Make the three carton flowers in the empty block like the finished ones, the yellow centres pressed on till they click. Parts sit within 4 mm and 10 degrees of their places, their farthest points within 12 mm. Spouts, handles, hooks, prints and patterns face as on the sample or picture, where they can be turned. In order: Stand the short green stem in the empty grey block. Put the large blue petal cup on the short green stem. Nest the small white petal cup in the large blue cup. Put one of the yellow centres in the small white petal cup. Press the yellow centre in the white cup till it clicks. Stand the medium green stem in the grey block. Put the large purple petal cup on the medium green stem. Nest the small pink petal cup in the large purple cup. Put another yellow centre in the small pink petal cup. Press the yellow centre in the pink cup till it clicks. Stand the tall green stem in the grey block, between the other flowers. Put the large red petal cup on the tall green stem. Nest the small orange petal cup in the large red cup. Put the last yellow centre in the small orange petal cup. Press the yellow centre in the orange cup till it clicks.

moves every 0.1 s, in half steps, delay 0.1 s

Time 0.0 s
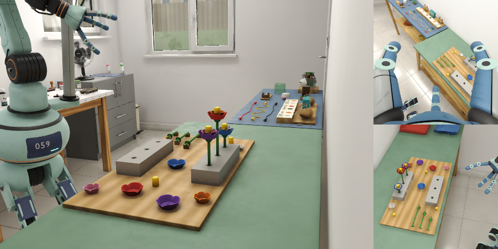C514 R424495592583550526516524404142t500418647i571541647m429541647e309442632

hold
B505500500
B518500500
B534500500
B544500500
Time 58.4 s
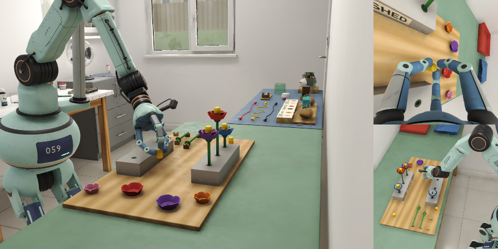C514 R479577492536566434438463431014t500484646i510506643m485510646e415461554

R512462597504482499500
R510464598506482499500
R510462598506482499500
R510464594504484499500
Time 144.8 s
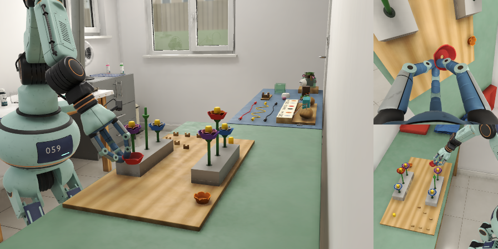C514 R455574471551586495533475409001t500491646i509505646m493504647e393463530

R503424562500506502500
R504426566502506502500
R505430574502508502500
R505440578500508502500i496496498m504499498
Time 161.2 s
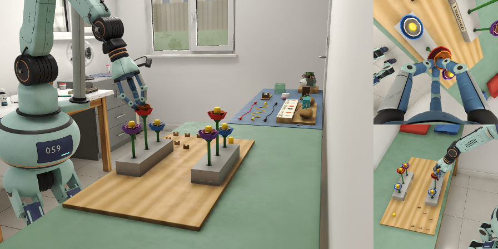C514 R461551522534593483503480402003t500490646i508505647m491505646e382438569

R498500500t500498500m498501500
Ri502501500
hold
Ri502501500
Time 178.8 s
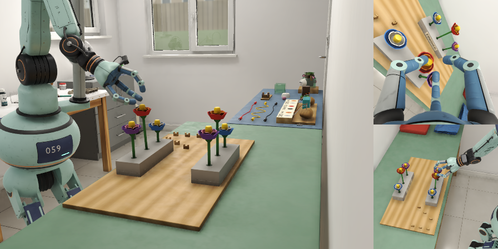C514 R461544520579558479504461408036t500474647i522512646m477513647e377437570

hold
hold
hold
hold
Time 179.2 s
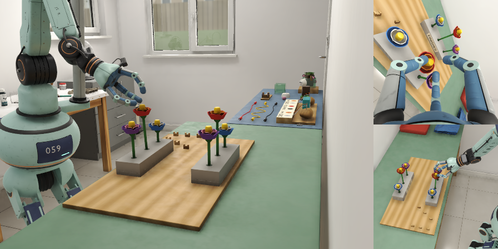C514 R461545520580558482508460409036t500474647i522512646m477513647e378437568

Rt500512499i491495500m510494500
Rt500508497i492496497m508495497
Rt500504500i497498500m503498500
Rt500504500i496498500m504498500
Rt500502501i499499501m502499501
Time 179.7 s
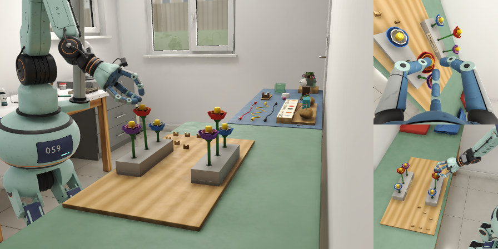C514 R461545520580558482508460409021t500481646i516509645m484509646e378437568

Rt500504501i497498501
Rt500506497i492495496m509495496
Rt500516492i481489488m519489488
Rt500504498i495498498m504498498
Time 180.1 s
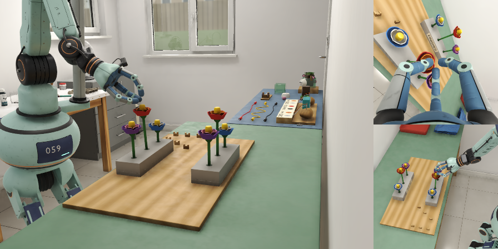C514 R461545520580558482508460409008t500488645i510506645m490506645e378437568

R500502500t500505498i494497497m506497497
R500506498500496500500t500495502i505503503m495503503
R498514498500488500500t500494503i506504504m494503504
R498518498500486500500
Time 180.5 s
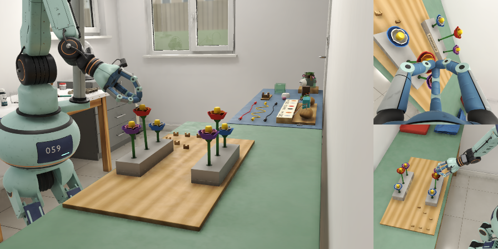C514 R461546520580558484510460409003t500490644i508504644m492505643e378437568

R499516496500492500500i503502502
R502512500500496500500
R504506501
R506500501
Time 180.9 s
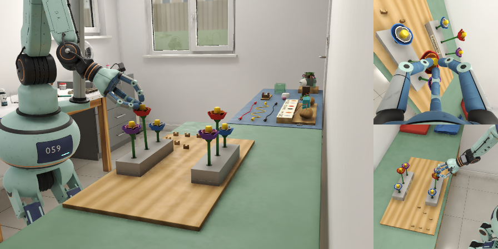C514 R461550520581558489516460410012t500485647i512507646m487507647e381439564

hold
R504500501
hold
R504500501
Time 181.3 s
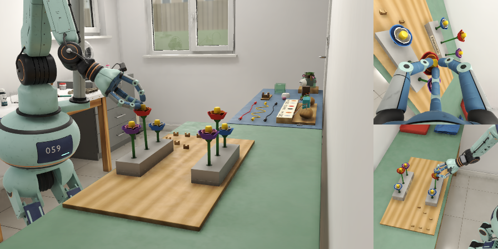C514 R462549520581558489516460410013t500485647i512507646m487507647e381439563

hold
R502502500
R502502500
hold
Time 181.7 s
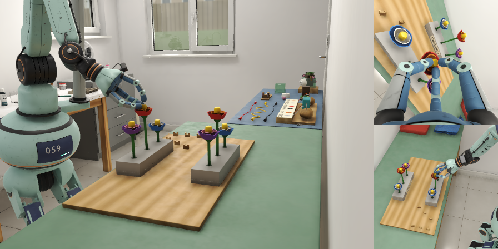C514 R463550520581558489516460410013t500485647i512507646m487507647e381439563

hold
R502500500
hold
R498498500
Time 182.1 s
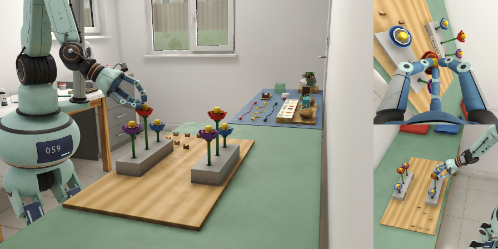C514 R463550520581558489516460410013t500485647i512507646m487507647e382440563

R494494501
R494488501
R496480501
R498480500
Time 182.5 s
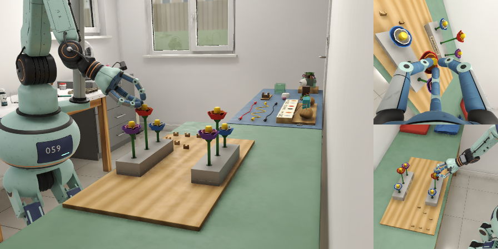C514 R462548520581558489516460410013t500485647i512507646m487507647e380439564

hold
hold
hold
hold
hold
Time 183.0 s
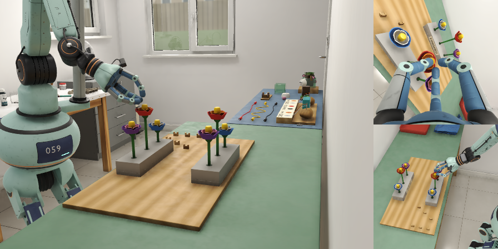C514 R462546520581558489516460410013t500485647i512507646m487507647e379438566

R498492500t500488500i511506500m490506500
R494480501t500487500i512507500m488507500
R478458503m490506500
R460442506
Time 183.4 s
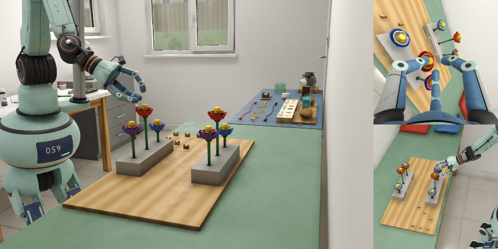C514 R461543521581558489516460410033t500475647i521512646m479512647e377437568

R454440507
R459450508
R470464504
R478474503
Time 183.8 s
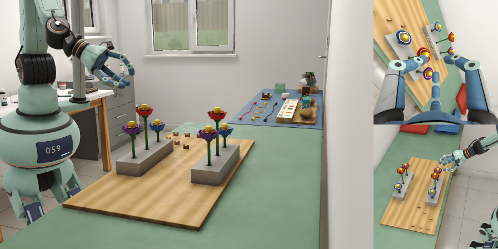C514 R452531522581558488516460410039t500472647i524514646m476514647e367433580

R488486502
hold
hold
hold
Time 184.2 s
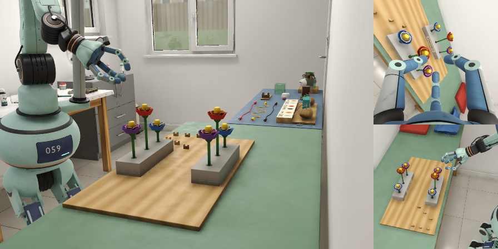C514 R449528522581558489516460410039t500472647i524514647m476514647e364433584

hold
R500486500t500501500i499500500m501500500
R500474500t500504499i495497498m505497498
R502480500502500500500t500501500i500499500m501500500
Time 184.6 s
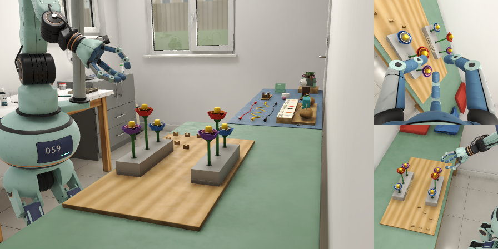C514 R450526522581558489516460410038t500473647i524514646m476514647e364433585

Rt500504499i496497499m505497499
R502498498t500499501i501501501m499501501
R504502497500502500500
R509510495504506499500
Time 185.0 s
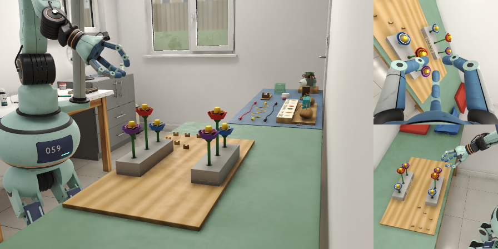C514 R450524522581558489516461409033t500475646i521512646m479512646e363433586

R519524489512510500500
R532542481525518502500
R541558476537526503500
R543564474541530502500
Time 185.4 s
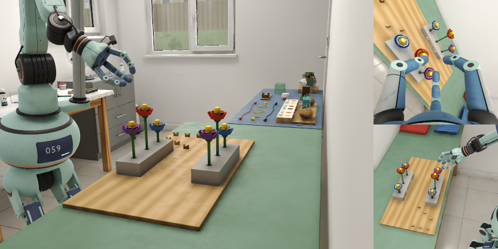C514 R455531519579560489506474404035t500474647i522513646m478513647e367433580

R543564476539530502500
R534554481529524502500
R522540487518514499500
R511524494508508499500
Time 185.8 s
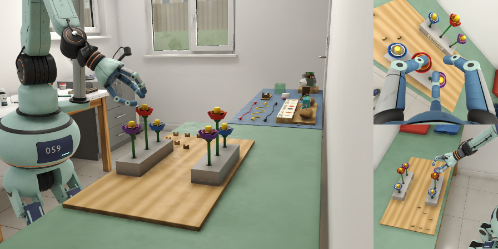C514 R463544514576565490487499401036t500474647i522513646m478513647e378438567

R504512497
R500504500500500500500
hold
hold
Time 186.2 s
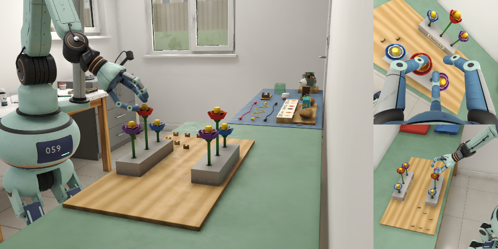C514 R464547514576565489485501401036t500474647i522513646m478513647e381439564

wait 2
R500504502
R498510502
R498512500
R500512498
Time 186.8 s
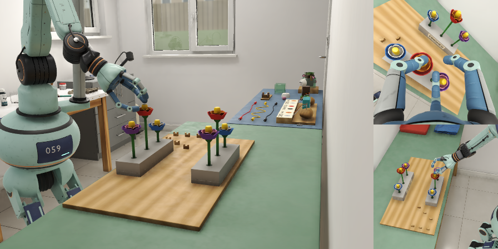C514 R464548514576565489485501401036t500474647i522513646m478513647e381439563

R497514496
R497518494t500499500
Rt500497501
R501516496
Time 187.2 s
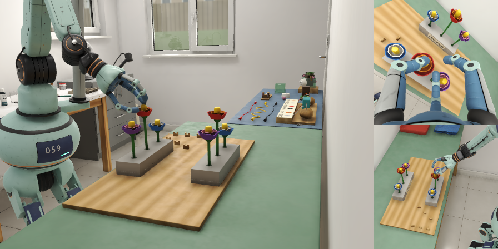C514 R464548514577564490486502401033t500477645i522513646m478513647e382440562

Rt500494502
Rt500494503
Rt500493503
hold
Rt500493503
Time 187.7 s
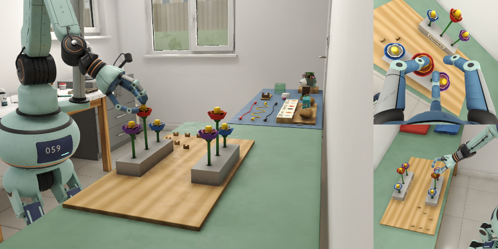C514 R464549513577563490485503401034t500476645i522513646m478513647e382440562

R500510498
R500506498t500493503
R502504500t500494503
R502502500
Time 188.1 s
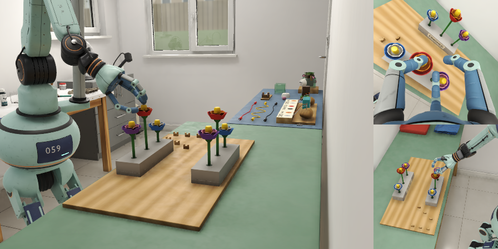C514 R464548513576564490485502401037t500472647i522513646m478513647e382440562

R500500500
R500500498t500500501
R500498498t500501500
R500496500t500502499
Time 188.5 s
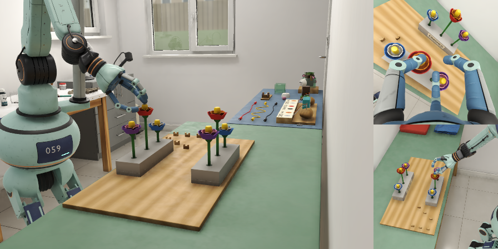C514 R464548513576564490485502401039t500469649i522513646m478513647e381440563

R500494500t500503498
R500492500t500503498
hold
hold
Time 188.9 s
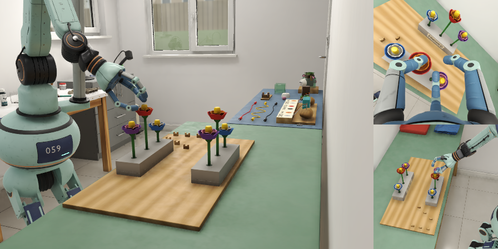C514 R464546513576565490485501401036t500473647i522513646m478513647e381439563

Rt500501500
hold
hold
R498494500
R494484501
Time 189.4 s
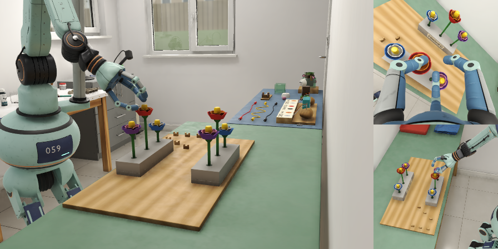C514 R464546513576565490485501401035t500474647i522513646m478513647e380439564

R476462503
R460442506
R454440507
R458446506
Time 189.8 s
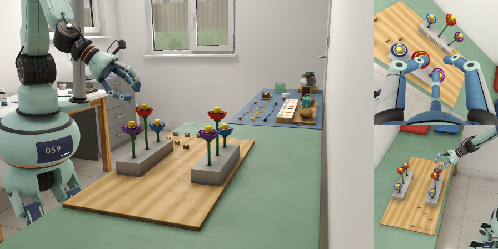C514 R458537514576564489485501401035t500474647i522513646m478513647e374436570

R470460504
R478472503
R488486502
hold
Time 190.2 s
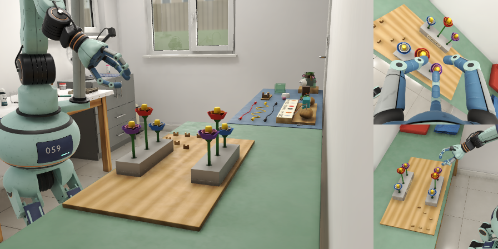C514 R451529515576564489485501401035t500474647i522513646m478513647e368434579

hold
hold
hold
R508508503494492501500t500504500i497498500m503498500
R517516506488482500500t500506498i493496497m507496497
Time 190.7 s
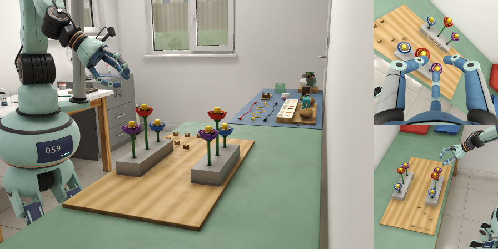C514 R451529515576565490485501401035t500474647i522513646m478513647e367433579

R519520505482474501500t500503500i497498500m503498500
R519522505478466501500t500506498i493495497m508495497
R519522507474460500500t500498501i502501501m498501501
R520522509472458500500t500499501i501501501m498501501
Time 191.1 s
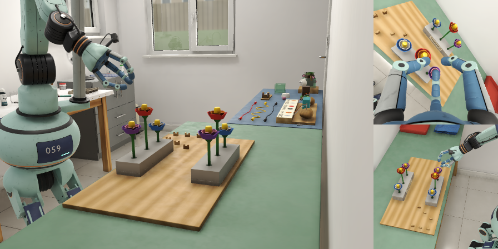C514 R455533516577564496504488401024t500479646i518510645m483510646e371435574

R520522509472458500500i503502502
R519524507474460500500
R523532509480470501500
R530538510486480500500
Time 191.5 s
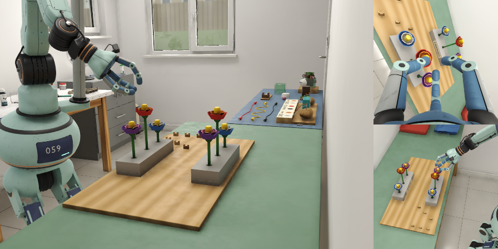C514 R459538519577564506534468411027t500478647i519511646m481511646e376437567

R525536508494490499500
R517530504
R510522501500500500500
R508516501
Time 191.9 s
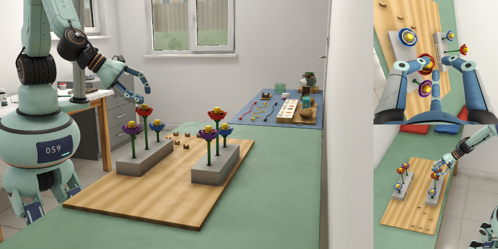C514 R465545520576564510542463417028t500478647i519511647m481511646e381440561

R508514501
R506514501
R504508501
hold
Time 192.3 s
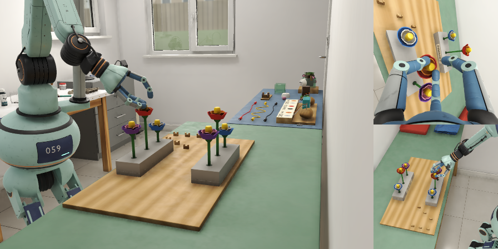C514 R466549520576564510542463417028t500478647i519511647m481511646e384442559

R500500500
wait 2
Rt500506500i496497500m504498500
hold
R500502500i495497500m504497500
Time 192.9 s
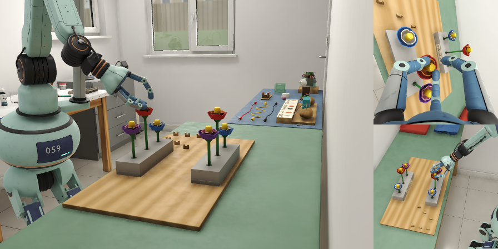C514 R466549520576564510542463417026t500479647i519511647m482511647e384442559

Rt500503499i497498499m503498499
Rt500504498i496498498m505497498
Rt500503498m504497498
Rt500504499i496498499m505496498
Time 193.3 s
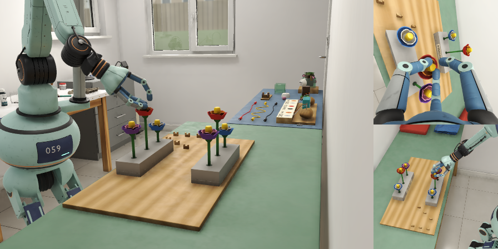C514 R466549520576564510542463417017t500484647i514508646m485510647e384442559

R500502500t500504499i497499499m504495498
Ri498499499
Rt500503499m502495499
Rm502495498
R500502500t500502499i501501501
Ri502501501m501496499
Rt500501499i503501501m500496499
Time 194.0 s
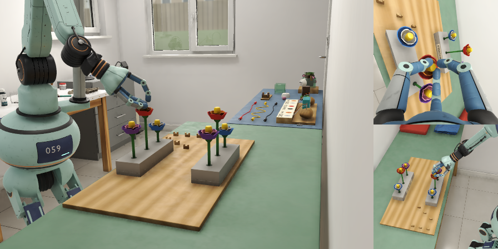C514 R466549520576564510542463417014t500485646i511506645m486510646e384442558

Ri502501501
hold
Rt500504499i498499500m502494499
R500500500t500505498i496498498m504493497
R500498500
R500496500i498499499m503493498
R500494500t500502499i501501501m501495499
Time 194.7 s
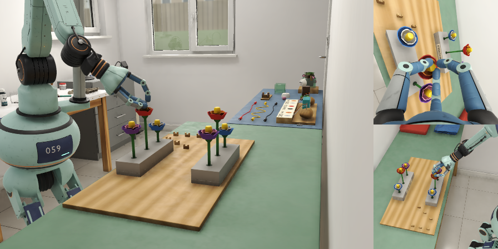C514 R466549520576564510542463417011t500485646i509505644m487509646e384442559

R500494500
Ri502501501m501498499
Rt500501500
Ri502501501m501500500
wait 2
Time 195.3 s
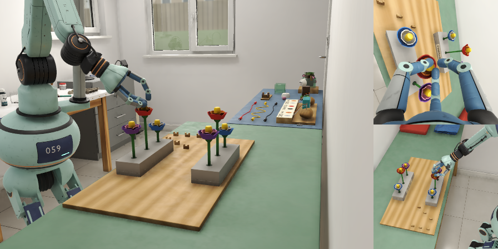C514 R466548520576564510542463417012t500486646i511507645m487507646e383441559

Rt500499500
Rt500499500i499500500
Rt500498500i501501500m498501500
Rt500496500i503502500m496502500
Rt500496500i504502500
Rt500496500
Ri503502500
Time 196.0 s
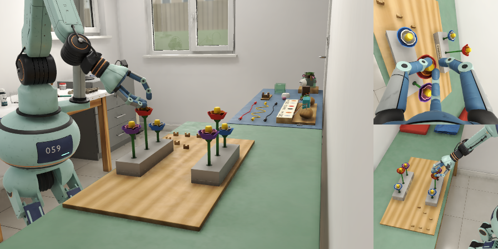C514 R466548520576564510542463417018t500482646i514508646m484509646e383441559

Rt500498501i503501501m499501501
hold
Ri502501501
R498504500m499501500
R498506500
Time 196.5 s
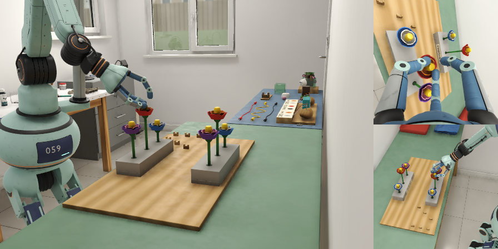C514 R466548520576564510542463417024t500479647i517510647m482510647e383441559

R500508500
R500508500
R500506500
R498506500
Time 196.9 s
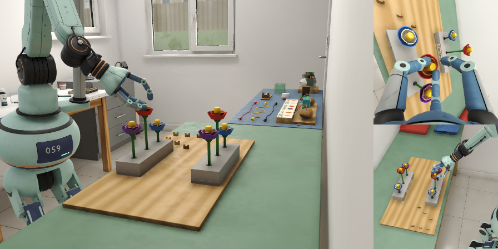C514 R466550520576564510542463417025t500480647i518510647m482511647e384442558

Rt500499500
Rt500498500m499499500
hold
Rt500497501m498499501
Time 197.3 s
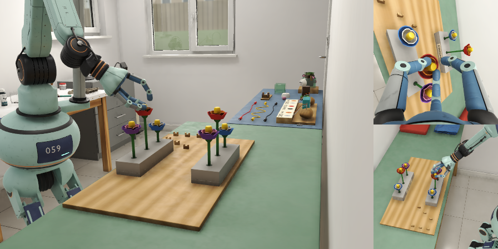C514 R466550520576564510542463417024t500481646i518510647m483511646e384442558

Rt500497501
Rm497499501
Rt500497501
Ri496498500m502497501
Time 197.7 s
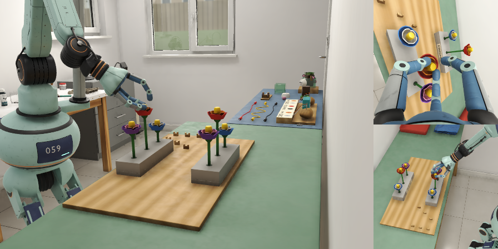C514 R466550520576564510542463417024t500480646i518510647m483511646e384442558

R502504500t500502500i495497498m503497499
R502506500t500505498i493496496m506496497
Ri495497497
Rt500504499i496498499m504496498
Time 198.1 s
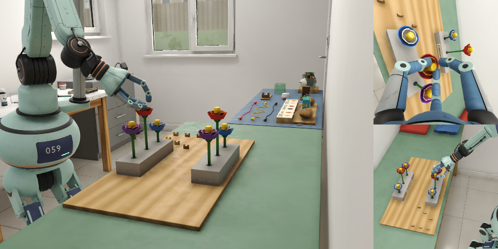C514 R466550520576564510542463417016t500482645i512507644m487510646e384442558

Ri498499500m504495498
Rm504494498
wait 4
R500500500
R500496500
R500494500t500502499m502495498
